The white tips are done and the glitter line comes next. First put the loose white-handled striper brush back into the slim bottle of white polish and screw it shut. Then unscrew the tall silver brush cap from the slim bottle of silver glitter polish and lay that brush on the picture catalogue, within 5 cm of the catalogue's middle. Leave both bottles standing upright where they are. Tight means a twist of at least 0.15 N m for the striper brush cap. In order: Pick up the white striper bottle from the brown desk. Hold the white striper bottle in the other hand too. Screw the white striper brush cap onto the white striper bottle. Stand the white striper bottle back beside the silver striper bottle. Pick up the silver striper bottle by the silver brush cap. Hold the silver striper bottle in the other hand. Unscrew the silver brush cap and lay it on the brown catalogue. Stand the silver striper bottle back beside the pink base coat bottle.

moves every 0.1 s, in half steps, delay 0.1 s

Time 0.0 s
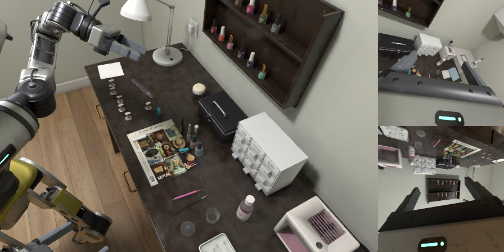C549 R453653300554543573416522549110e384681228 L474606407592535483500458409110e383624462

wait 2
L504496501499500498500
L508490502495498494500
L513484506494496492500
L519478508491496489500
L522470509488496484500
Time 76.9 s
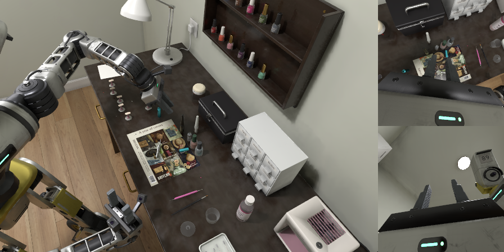C549 R464658325500400500426500568051e402700290 L493672419556583499494503400023e406637464

hold
hold
hold
hold
hold
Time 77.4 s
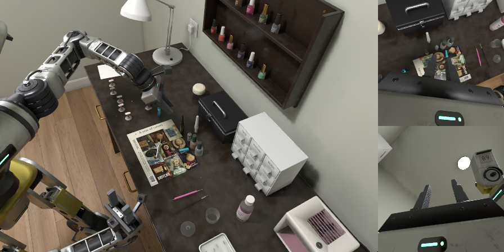C549 R464658325500400500426500568051e402700290 L493672419556583499494503400023e406637464

done
